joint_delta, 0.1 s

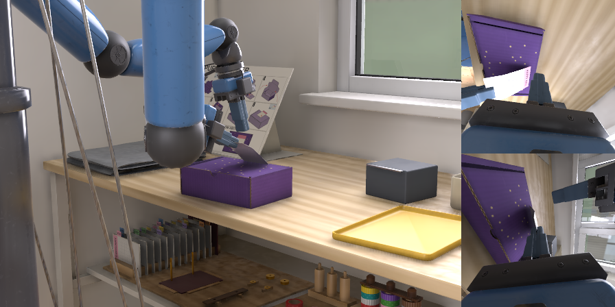R joints -39 2 96 -55 -60 153, 563 -24 906, 89 -19 -42, 41 -9 91, 0. L joints -17 42 61 6 -93 -84, 671 5 925, 13 -15 -98, 97 -20 16, 0. Torso joints 689. Base. Camera -773 -809 1166, 85 50 -18, 50 -86 -1

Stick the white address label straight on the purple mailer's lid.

R493493477483512533499 L492496500499505507501 B500500500
